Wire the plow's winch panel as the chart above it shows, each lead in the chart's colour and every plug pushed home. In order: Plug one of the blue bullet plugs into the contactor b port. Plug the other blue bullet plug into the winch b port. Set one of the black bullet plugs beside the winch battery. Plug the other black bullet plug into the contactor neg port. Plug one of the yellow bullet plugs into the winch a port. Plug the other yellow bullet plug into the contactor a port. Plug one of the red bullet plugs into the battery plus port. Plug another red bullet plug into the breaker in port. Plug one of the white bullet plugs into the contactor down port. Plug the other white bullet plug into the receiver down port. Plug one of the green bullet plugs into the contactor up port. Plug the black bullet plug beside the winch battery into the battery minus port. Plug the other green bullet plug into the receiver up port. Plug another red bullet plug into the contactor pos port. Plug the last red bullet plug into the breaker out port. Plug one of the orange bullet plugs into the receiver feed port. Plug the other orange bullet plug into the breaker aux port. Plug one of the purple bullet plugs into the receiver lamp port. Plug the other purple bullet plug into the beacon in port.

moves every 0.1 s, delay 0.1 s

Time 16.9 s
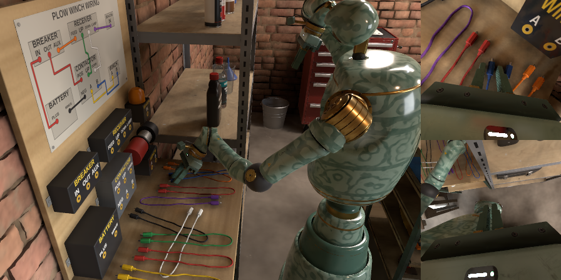C530 R573595552466594502507500600006e602558621 L460696515439577481471500596024e533656465

hold
hold
L500500500
L500501500
L501500500
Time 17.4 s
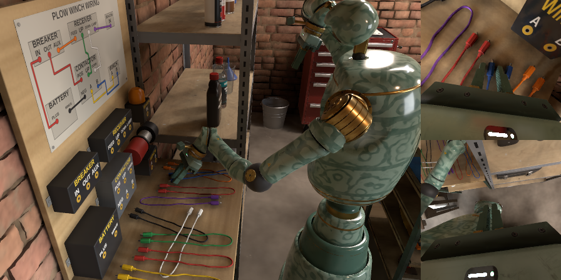C530 R573595552466594502507500600006e602558621 L460696515439577482471500596024e533656464

hold
L500500500500500500475
L500500500
hold
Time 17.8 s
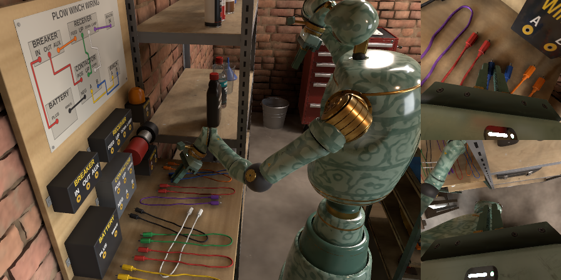C530 R573595552466594502507500600006e602558621 L460696515439577481471500596013e534656464

hold
L501493500
L503480499500501500500
L500467494500505500500
L494460485500511500500e491496476
